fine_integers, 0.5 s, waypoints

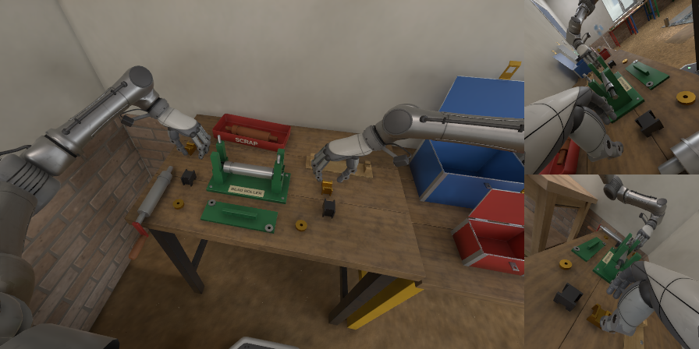R 606 -109 70, 0 8 -100, 1 100 8, 42, tips 14 22 134, 25 80 135, 7 80 135, -12 80 132. L 642 323 70, 0 -8 -100, 3 100 -8, 42, tips 14 -22 134, 25 -80 135, 6 -80 135, -11 -80 131. Base. Head 9 47. Camera 134 14 572, 66 11 -74, 16 -99 0
60633,-10873,6993,108,31381,1283,4190,1384,2196,13435,2474,7989,13498,662,8022,13489,-1167,7991,13169,64208,32273,6965,505,31368,-1265,4188,1379,-2159,13434,2499,-7972,13524,636,-7961,13545,-1090,-8004,13086,0,0,0,1636,8282

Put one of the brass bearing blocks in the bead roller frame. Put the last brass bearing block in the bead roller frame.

60815,-11015,2874,-302,31412,1275,4169,1429,2172,13359,2472,7995,13496,662,8030,13486,-1169,7982,13170,70126,37107,6088,2328,31396,-1258,4168,1344,-2098,13450,2477,-7949,13525,614,-7981,13550,-1089,-8009,13082,0,0,0,1640,8282
